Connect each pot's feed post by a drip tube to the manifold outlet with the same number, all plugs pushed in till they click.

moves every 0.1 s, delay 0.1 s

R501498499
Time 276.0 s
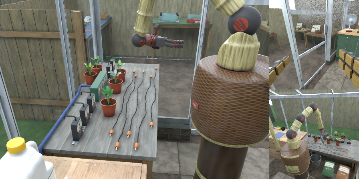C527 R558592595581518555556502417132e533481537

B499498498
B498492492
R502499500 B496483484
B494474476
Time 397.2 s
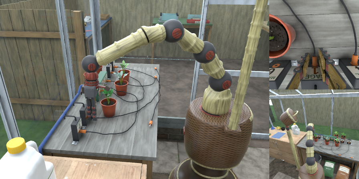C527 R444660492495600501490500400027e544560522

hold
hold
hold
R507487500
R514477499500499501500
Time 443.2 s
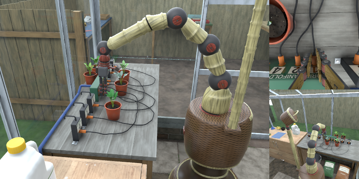C527 R450660555493600501491500400013e553550549

hold
hold
hold
hold
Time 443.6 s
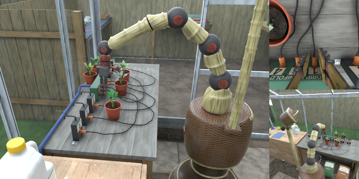C527 R451659555493600501491500400027e553550549

R502492500
R506480500
R512469499500500504533
R517463499500500511500
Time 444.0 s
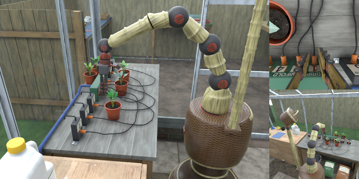C527 R452655554492600501491500400027e555548548

R521460498501500516500
R523459499501500519500
R524459498501500519500
R526457498501500519500
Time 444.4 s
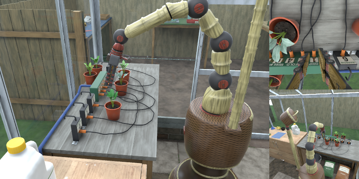C527 R461639553469595502491499400027e577536547

R526457498501500518500
R526462498501500517500
R525473498500500513500
R523489498500500508500
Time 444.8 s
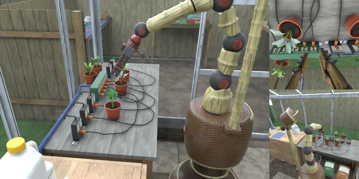C527 R471622552445583503492499400035e605528545

R517499499500500504500
R508501500
hold
hold
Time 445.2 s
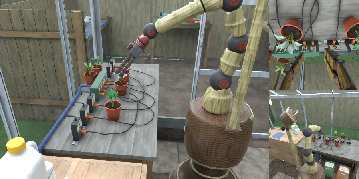C527 R477622551440580503492498400060e615528545

hold
hold
hold
R502497501
hold
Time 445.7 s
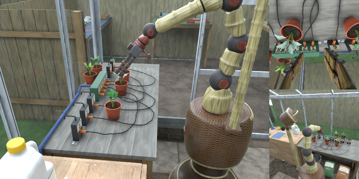C527 R477621551441580503492498400060e615528545

hold
hold
hold
hold
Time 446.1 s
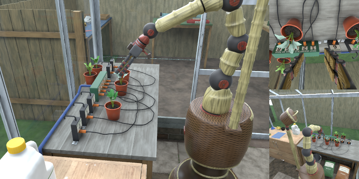C527 R477621551441580503492498400060e616528545

hold
hold
hold
hold
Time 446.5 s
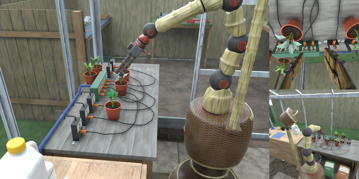C527 R477621551441580503492498400060e616528545

hold
hold
hold
hold
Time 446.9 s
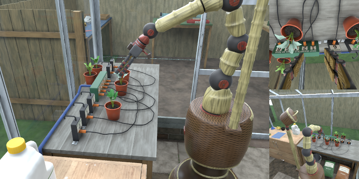C527 R477621551441580503492498400060e616528545

done
